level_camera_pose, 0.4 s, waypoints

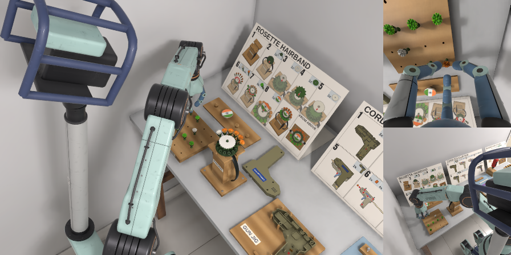R -5 1088 1029, 0 100 -1, 9 1 100, 26, tips 0 -21 146, 18 10 147, -18 11 147. Base. Camera 1959, 0 76 65, 100 0 0
R499772507500600499509501600026t500500500i500500500m500500500 B500500500

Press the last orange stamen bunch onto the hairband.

R499778507500600499509501600026i499500499
